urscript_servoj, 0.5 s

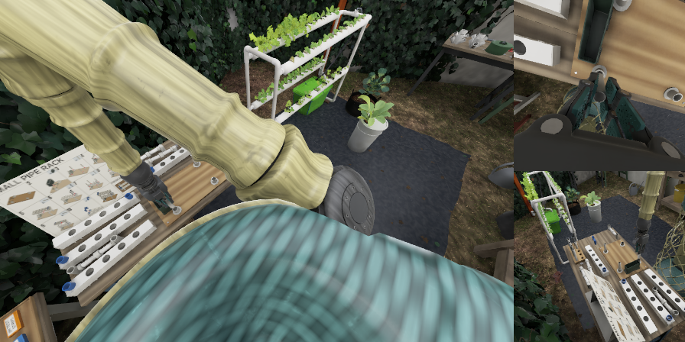R joints 127 -14 9 116 7 -9 17, 608 -63 144, 1 0 -100, -12 -99 0, 15. Torso joints 797. Base. Camera 93 -57 853, 34 -44 -83, -80 -60 0
servoj([2.2251, -0.2505, 0.1595, 2.0300, 0.1254, -0.1657, 0.2921])
rq_move(220)
set_torso([0.797])
set_base([0.000, 0.000, 0.0000])

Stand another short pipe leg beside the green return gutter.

servoj([2.1308, -0.2590, 0.1400, 1.9890, 0.1245, -0.1160, 0.2898])
rq_move(254)
set_base([0.000, 0.000, -0.0002])
